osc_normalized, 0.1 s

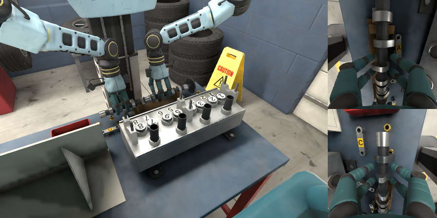R 255 -99 52, 21 0 -98, -98 -1 -21, 32, tips 19 -24 131, 19 24 131, -19 24 131, -19 -24 131. L 255 76 50, 21 0 -98, 98 0 21, 32, tips 19 24 131, 19 -24 131, -19 -24 131, -19 24 131. Base. Camera 796 -202 509, -66 35 -66, 48 88 0

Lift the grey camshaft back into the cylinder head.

[0.000, 0.000, 0.000, 0.000, 0.000, 0.000, 0.74, 0.000, 0.010, -0.003, 0.000, -0.017, -0.003, 0.000, -0.018, -0.006, 0.000, 0.017, -0.003, 0.000, 0.000, 0.000, 0.000, 0.000, 0.000, 0.76, 0.000, -0.019, -0.003, 0.000, 0.031, -0.006, 0.000, 0.032, -0.006, 0.000, -0.029, -0.006, 0.000, 0.000, 0.000]
